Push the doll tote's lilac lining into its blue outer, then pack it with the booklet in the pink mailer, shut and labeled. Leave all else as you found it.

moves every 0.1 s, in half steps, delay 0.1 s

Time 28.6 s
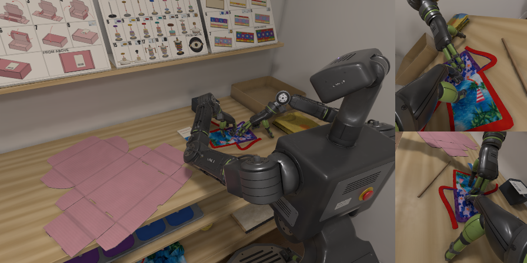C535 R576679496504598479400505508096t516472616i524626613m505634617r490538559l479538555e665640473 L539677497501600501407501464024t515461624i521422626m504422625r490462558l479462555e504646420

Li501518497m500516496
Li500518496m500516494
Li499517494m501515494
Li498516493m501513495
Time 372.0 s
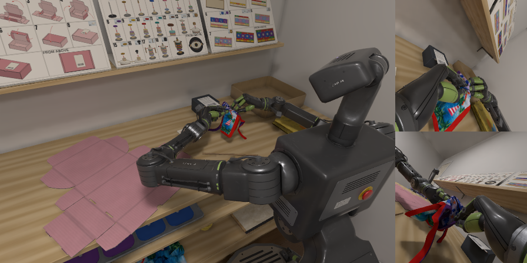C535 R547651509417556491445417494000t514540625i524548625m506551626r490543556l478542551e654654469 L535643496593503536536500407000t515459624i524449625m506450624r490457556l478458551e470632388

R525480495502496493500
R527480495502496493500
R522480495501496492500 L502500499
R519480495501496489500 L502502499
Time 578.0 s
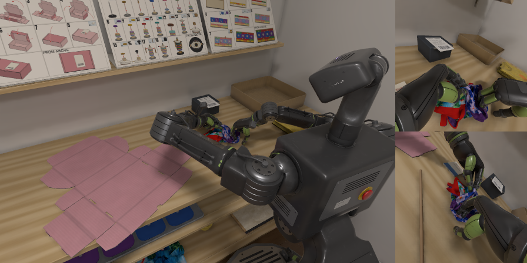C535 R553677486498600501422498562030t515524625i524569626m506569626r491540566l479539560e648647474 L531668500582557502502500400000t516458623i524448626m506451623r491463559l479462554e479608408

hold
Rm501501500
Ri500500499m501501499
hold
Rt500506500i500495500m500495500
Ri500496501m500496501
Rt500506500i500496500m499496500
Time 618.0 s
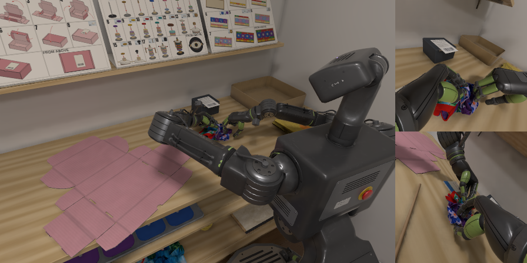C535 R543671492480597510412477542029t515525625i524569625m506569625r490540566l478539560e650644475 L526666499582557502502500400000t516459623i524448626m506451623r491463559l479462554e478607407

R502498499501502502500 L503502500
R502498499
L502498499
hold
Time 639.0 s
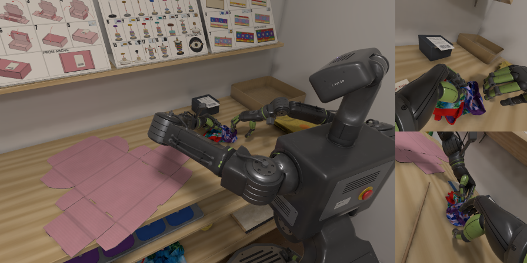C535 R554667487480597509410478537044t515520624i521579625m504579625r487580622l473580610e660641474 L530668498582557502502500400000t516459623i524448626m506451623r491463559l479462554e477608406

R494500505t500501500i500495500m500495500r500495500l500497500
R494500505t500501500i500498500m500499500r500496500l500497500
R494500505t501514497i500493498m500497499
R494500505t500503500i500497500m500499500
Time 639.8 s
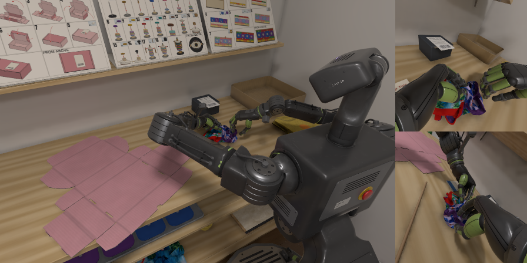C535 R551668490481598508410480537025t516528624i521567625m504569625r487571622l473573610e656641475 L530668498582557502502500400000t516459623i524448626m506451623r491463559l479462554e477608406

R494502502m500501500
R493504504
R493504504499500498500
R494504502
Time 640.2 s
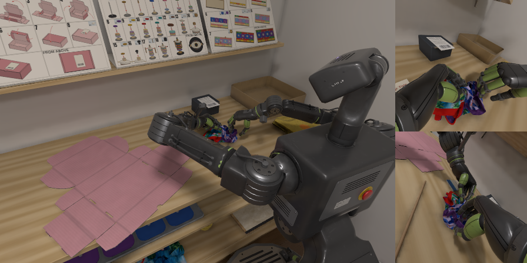C535 R549669491483598507409481537032t515523624i521570625m504570626r487571622l473573610e654641476 L530668498582557502502500400000t516459623i524448626m506451623r491463559l479462554e477608406

R494504505
R493504504499500498500
R494504502
R497506503
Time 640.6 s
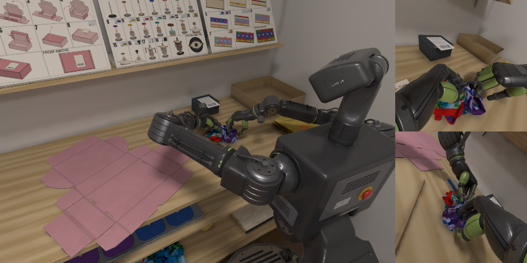C535 R548670492484598506409482538032t515523624i521570625m504570625r487571622l473573610e652641476 L530668498582557502502500400000t516459623i524448626m506451623r491463559l479462554e477608406

R498510501e498498501
R499512498
R500514500
R500514500
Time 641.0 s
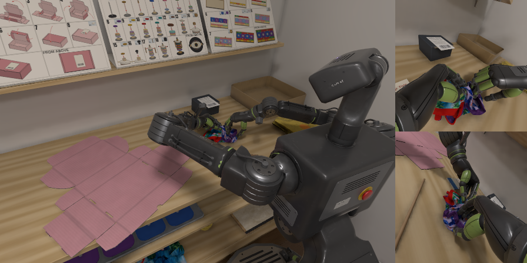C535 R547673493484599506409483537032t515523624i521570625m504570625r487571622l473573610e652641476 L530668498582557502502500400000t516459623i524448626m506451623r491463559l479462554e477608406

R502514499
R502510499
R500504500
R500500500
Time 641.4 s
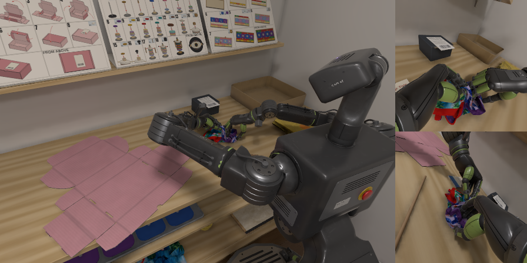C535 R547676493484599506409483538032t515523624i521570625m504570625r487571622l473573610e652643475 L530668498582557502502500400000t516459623i524448626m506451623r491463559l479462554e477608406

hold
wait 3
Rt500505500i500495500m500495500r500494500l500496500
hold
Rt500505500i500495500m500494500r500494500l500495500
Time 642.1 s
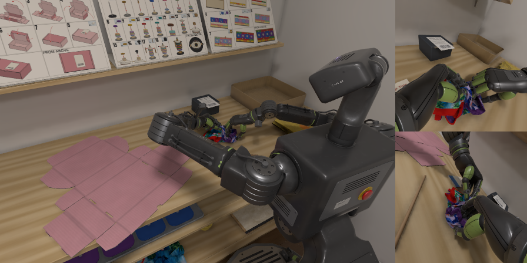C535 R547676493484598506409483538027t515526624i521567626m504568626r487567622l473571610e652643475 L530668498582557502502500400000t516459623i524448626m506451623r491463559l479462554e477608406

Rt500504500i500495500m500494500r500494500l500495500
Rt500504500i500495500m500494500r500494500l500495500
Rt500504500i500494500m500494500r500494500l500494500
Rt500504500i500494500m500494500r500494500l500494500
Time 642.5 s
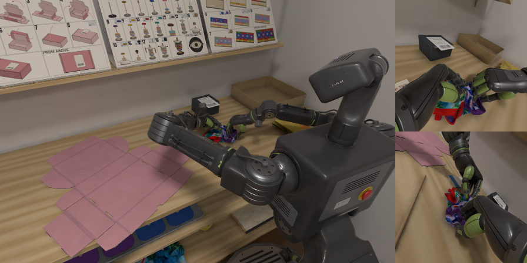C535 R547676493484598506409483538015t515531624i521561626m504560626r487560622l472565610e652643475 L530668498582557502502500400000t516459623i524448626m506451623r491463559l479462554e477608406

Rt500504500i500494500m500494500r500494500l500494500
Rt500505500i500494500m500494500r500494499l500494500
Rt500505500i500494500m500494500r500494499l500494500
Rt500505500i500493499m500494499r500494500l500494500
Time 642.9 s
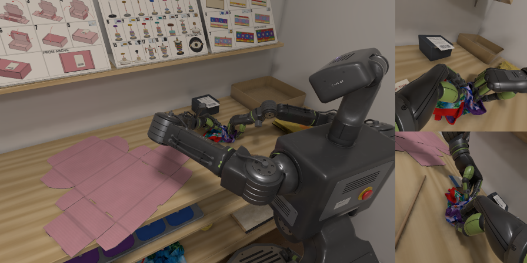C535 R547676493484598506409483538003t515535625i521554626m504553626r487552622l472557610e652643475 L530668498582557502502500400000t516459623i524448626m506451623r491463559l479462554e477608406

Rt500506500i500493498m500494499l500494500
Rt500508499l501495499
Rt500511497i499494498
Rt502522492i498488495m501493496
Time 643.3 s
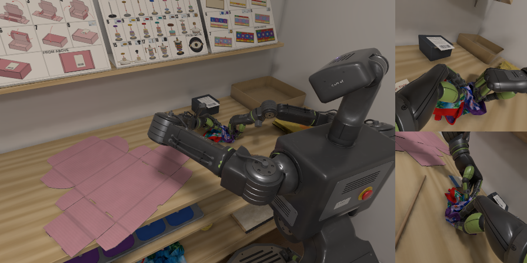C535 R547676493484598506409483538000t515536626i522551626m503550627r487547622l473549609e652643475 L530668498582557502502500400000t516459623i524448626m506451623r491463559l479462554e477608406

Rt503532486i497483492m501490494
Rt503533485i497482492m501489494
R502500499
Rt503533485
hold
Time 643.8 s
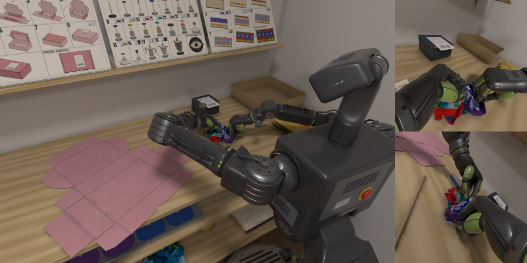C535 R547676493484598506409483538000t516537625i523549625m502548626r487547622l473549609e652643475 L530668498582557502502500400000t516459623i524448626m506451623r491463559l479462554e477608406

hold
R500500497
hold
R502500499
R502500499
hold
hold
hold
R502500499
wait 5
R500498497
R500494497503500503500
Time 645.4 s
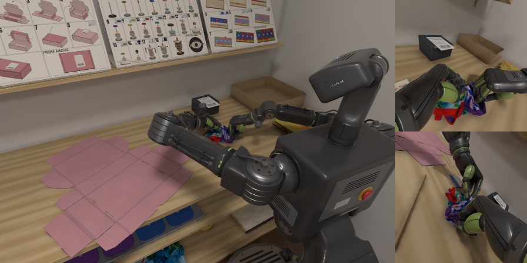C535 R547677493484599506409483538000t516537625i523549625m502548626r487547622l473549609e652644475 L530668498582557502502500400000t516459623i524448626m506451623r491463559l479462554e477608406

R499486498504500507500
R499480498503500510500
R497476497505500512500
R496476495506500513500
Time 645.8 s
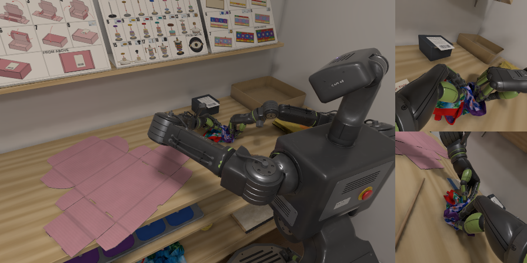C535 R546674493478597509410477537000t516537625i523549625m502548626r487547622l473549609e653644475 L530668498582557502502500400000t516459623i524448626m506451623r491463559l479462554e477608406

R497476497506500510500
R497478497505500509500
R499484498502500509500
R499490498502500506500
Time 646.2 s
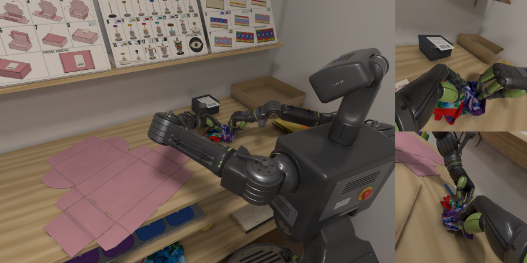C535 R545669493470595512413468536000t516537625i523549625m502548626r487547622l473549609e656645474 L530668498582557502502500400000t516459623i524448626m506451623r491463559l479462554e477608406

hold
hold
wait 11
R499494498501500502500
R497490500501500504500 L499500498
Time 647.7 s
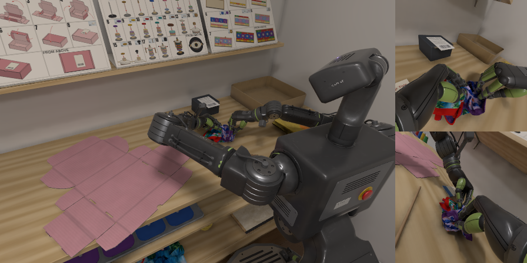C535 R544669493469594513413467536000t516537625i523549625m502548626r487547622l473549609e656645474 L530668498582557502502500400000t516459623i524448626m506451623r491463559l479462554e477608406

R493488501501500504500 L497504500
R490484501502500506500 L497506500
R487482500502500506500 L497506500
R487482500502500506500 L497506500
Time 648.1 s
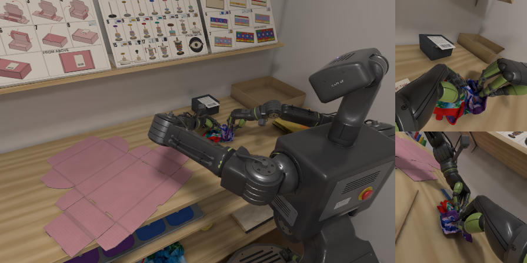C535 R542666493465593514414462535000t516537625i523549625m502548626r487547622l473549609e654646474 L529670498582557502502500400000t516459623i524448626m506451623r491463559l479462554e478609407

R486484502502500506500 L497508500
R484488503502500506500 L497508500
R483492504 L497508500
R480494504503502503500 L497508500
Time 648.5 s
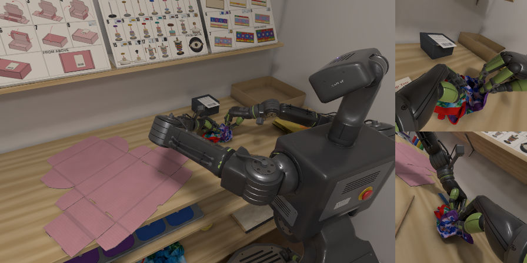C535 R539663494462591516416459535000t516537625i523549625m502548626r487547622l473549609e652646474 L528671498582557502502500400000t516459623i524448626m506451623r491463559l479462554e478611407

R480496504503500503500 L497508500
R483500504501500504500 L497506500
R483500504 L500504500
R483502504 L502502499
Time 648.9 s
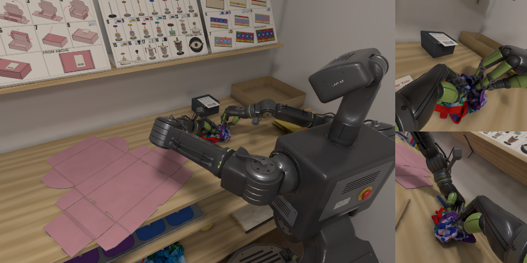C535 R534663495460590517417457535000t516537625i523549625m502548626r487547622l473549609e649647474 L527674499582557502502500400000t516459623i524448626m506451623r491463559l479462554e478612407

R485504504 L502502499
R487504503
R488502502 L502500499
R493500501
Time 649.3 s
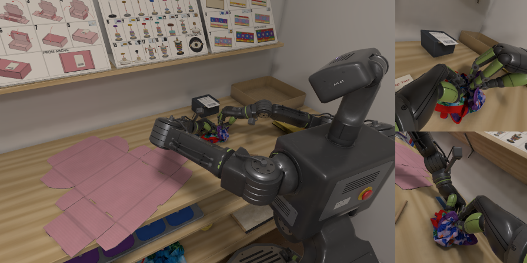C535 R531664496460590517417456535000t516537625i523549625m502548626r487547622l473549609e645647474 L527674499582557502502500400000t516459623i524448626m506451623r491463559l479462554e478613407

R497500500
hold
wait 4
R503496497
hold
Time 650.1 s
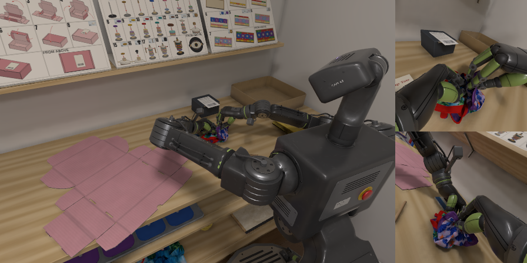C535 R530665496460590517417456535000t516537625i523549625m502548626r487547622l473549609e644648474 L527674499582557502502500400000t516459623i524448626m506451623r491463559l479462554e478613407

hold
hold
Rt502529487i497485493m503493496r500501500l499501501
R503498497t501515494i498497498m502502499r500508500l498507501
R504498499499500498500t500498498i500511501m500513500r500512500l499515501
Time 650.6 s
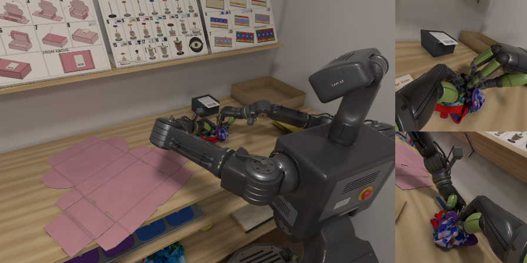C535 R530665496460590517417456535000t515538625i519552626m504550626r487549622l472551610e644648474 L527674499582557502502500400000t516459623i524448626m506451623r491463559l479462554e478613407

R506498498t500491499i502514500m500513500r500515500l500513500
R506496498500500497500t499488500i501513499m500513499r500511500
R506496498t499492501i500506499m501507500l501505499
R506496498i500501500m500502500
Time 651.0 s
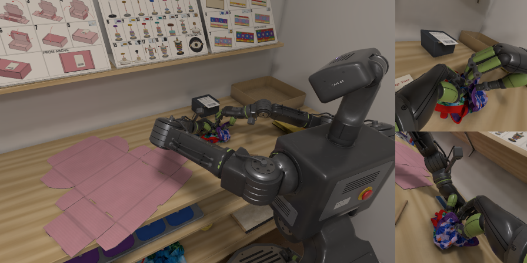C535 R531664496461591516416458535021t515529624i521566625m504565625r487564622l472564609e645647474 L527674499582557502502500400000t516459623i524448626m506451623r491463559l479462554e478613407

R506496498
R506496498499500498500t500501500i500499500m500499500
R505496496
R505496496
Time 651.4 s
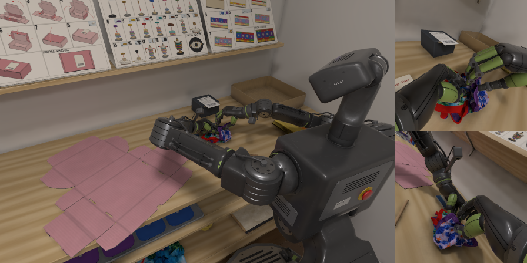C535 R532664496462591516416459535021t515529624i521565625m504564625r487565622l472567609e645647475 L527674499582557502502500400000t516459623i524448626m506451623r491463559l479462554e478613407

R506496498499500498500
R506498498
R503498497
hold
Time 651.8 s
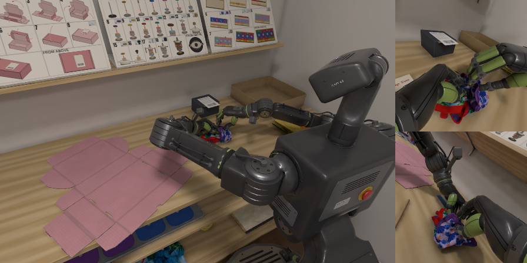C535 R533664495463592515416460535020t515529624i521564625m504564625r487565622l472567609e646646475 L527674499582557502502500400000t516459623i524448626m506451623r491463559l479462554e478613407

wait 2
R503494497t500497500i500503500m500503500r500503500l500503500
R506490498
R510484497
R513482494
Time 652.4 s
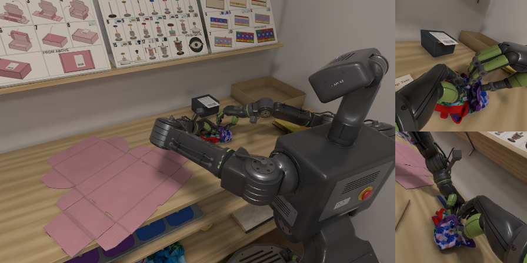C535 R533663495463592515416460535025t514527624i521567625m504567625r487568622l472569609e646646475 L527674499582557502502500400000t516459623i524448626m506451623r491463559l479462554e478613407

R518482490
R524486491
R529492488e527490501
R532498486
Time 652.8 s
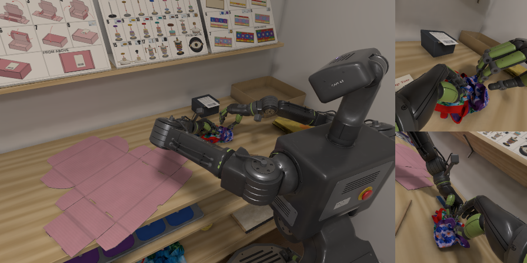C535 R538660493463591515416460535026t514526624i521567625m504567625r487568622l472569609e651644475 L527674499582557502502500400000t516459623i524448626m506451623r491463559l479462554e478613407

R532500486
R532502486
R531502487
R531506487
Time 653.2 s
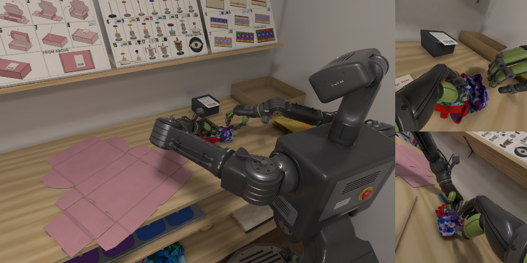C535 R545660491463591515416460535026t514526624i521567625m504567625r487568622l472569609e657644474 L527674499582557502502500400000t516459623i524448626m506451623r491463559l479462554e478613407

R529512488502500499500
R528516490
R525518489
R524518491
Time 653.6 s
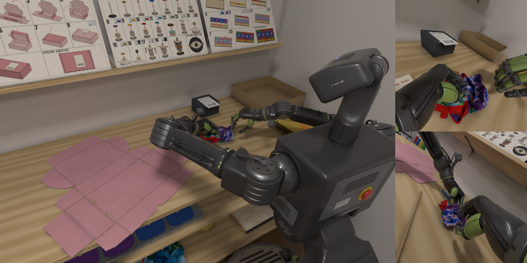C535 R551664488463592516416460535026t514526624i521567625m504567625r487568622l472570609e665645471 L527674499582557502502500400000t516459623i524448626m506451623r491463559l479462554e478613407

R516514491
R512508495
hold
hold
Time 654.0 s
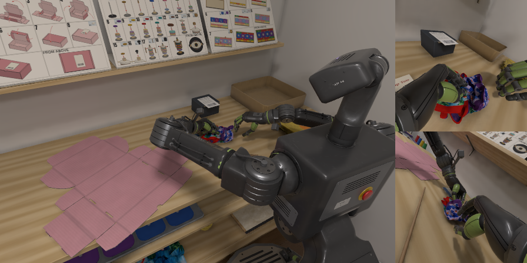C535 R554666488463592516416460535026t514526624i521567625m504567625r487568622l472569609e667646470 L527674499582557502502500400000t516459623i524448626m506451623r491463559l479462554e478613407

R500498497
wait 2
R497500500
R494504502
R490508503500498500500 L499498498
R487510503500496500500
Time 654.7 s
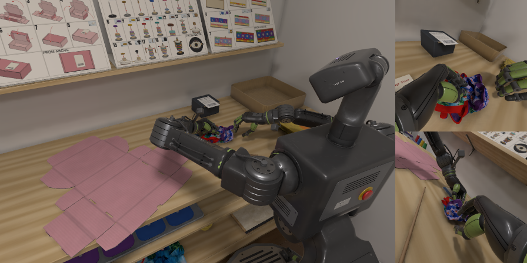C535 R553667488463592516415460535026t514526624i521567625m504567625r487568622l472570609e667647470 L527674499582557502502500400000t516459623i524448626m506451623r491463559l479462554e478613408

R484510506
R484512506500498500500
R485514504
R485514504500498500500
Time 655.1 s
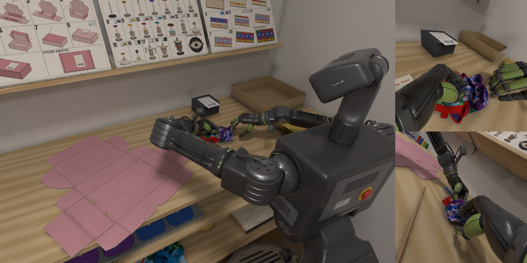C535 R549670489463592515415460533026t514526624i521567625m504567625r487568622l472570609e663648470 L527675499582557502502500400000t516459623i524448626m506451623r491463559l479462554e478613407

R488512502
R491512502
R494512502
R496510501
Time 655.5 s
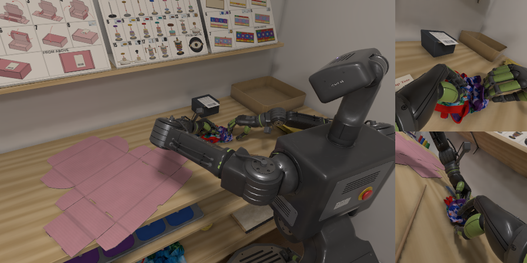C535 R547673490463592514414460533026t514526624i521567625m504567625r487568622l472570609e661649470 L527675499582557502502500400000t516459623i524448626m506451623r491463559l479462554e478613407

R497508500
R497504500
hold
hold
